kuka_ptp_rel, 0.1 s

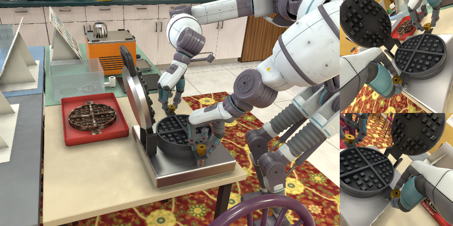R joints 104 20 -87 111 45 -71 57, 628 192 120, -2 1 -100, 79 61 -1, 12, tips 19 34 153, 24 78 154, 9 56 79. L joints 12 121 -20 124 49 -6 54, 561 449 122, 1 0 -100, -93 38 -1, 11, tips 22 -36 153, 23 -80 154, 9 -55 79. Torso joints 398. Camera 750 1134 640, -11 -86 -50, -99 10 4

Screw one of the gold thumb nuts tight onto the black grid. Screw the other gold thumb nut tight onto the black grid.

R: PTP_REL {A1 -0.16, A2 -1.25, A3 -0.05, A4 0.06, A5 -1.82, A6 -4.42, A7 6.08}
R: GRIP(0.0)
L: PTP_REL {A1 -2.69, A2 3.31, A3 -0.39, A4 -1.91, A5 -2.65, A6 6.92, A7 -0.71}
L: GRIP(0.0)
